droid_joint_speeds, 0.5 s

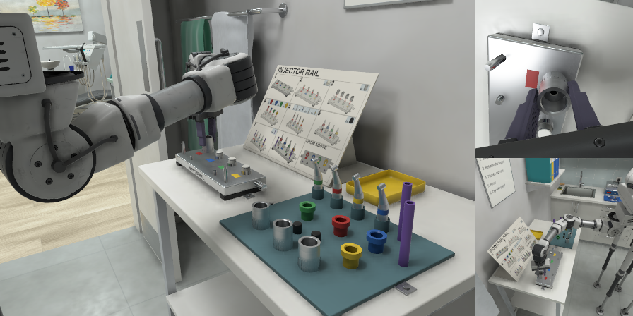R joints -2 100 -94 70 -79 90 -34, 738 379 65, 0 0 -100, 96 27 0, 35. Torso joints 610. Base. Camera 155 -544 370, 57 76 -32, 79 -61 -5

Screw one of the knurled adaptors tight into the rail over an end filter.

[0.00, 0.06, -0.10, 0.00, 0.10, -0.07, 1.93, 0.78, 0.000, 0.000, 0.000, 0.000]
